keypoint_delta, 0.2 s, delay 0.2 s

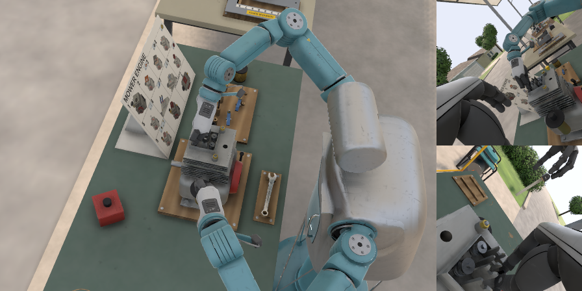R 33 1154 850, -26 97 -4, -20 -9 -97, 0, tips 15 34 124, 17 53 126, 7 45 63. L 62 1042 565, -8 94 33, 22 34 -91, 82, tips 15 2 125, 21 -96 126, 4 -96 125. Base. Camera 2169, 7 81 58, 100 -9 0

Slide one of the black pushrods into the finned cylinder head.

R500500500502501509498500492t500497500i498513498m500499506 L500500500t500500500i500500500m500499500 B500500500
